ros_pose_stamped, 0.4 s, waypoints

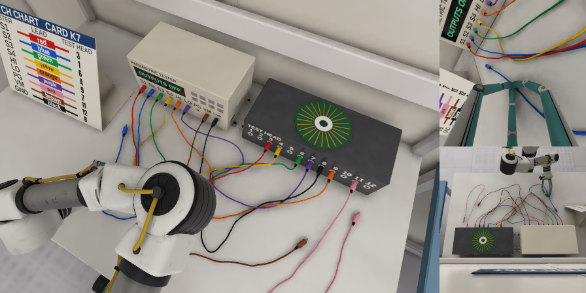R 475 144 11, 71 18 -68, -66 -16 -74, 0, tips 0 -6 201, 5 1 200, -5 1 201. Base. Camera 386 -288 724, 40 21 -89, 47 -88 0
pose: {position: {x: 0.4754, y: 0.1440, z: 0.0114}, orientation: {x: -0.722, y: 0.563, z: -0.246, w: 0.318}}
gripper: {position: 0.0000}
thumb: {thumb_x: 0.0000, thumb_y: -0.0059, thumb_z: 0.2008}
index: {index_x: 0.0049, index_y: 0.0008, index_z: 0.2003}
middle: {middle_x: -0.0047, middle_y: 0.0006, middle_z: 0.2007}
base: {forward: 0.0000, left: 0.0000, turn_left: 0.000}

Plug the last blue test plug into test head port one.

pose: {position: {x: 0.4676, y: 0.1388, z: 0.0113}, orientation: {x: -0.723, y: 0.564, z: -0.246, w: 0.314}}
gripper: {position: 0.0016}
thumb: {thumb_x: 0.0000, thumb_y: -0.0115, thumb_z: 0.1993}
index: {index_x: 0.0094, index_y: 0.0058, index_z: 0.1987}
middle: {middle_x: -0.0092, middle_y: 0.0055, middle_z: 0.1991}
base: {forward: 0.0000, left: 0.0001, turn_left: 0.000}
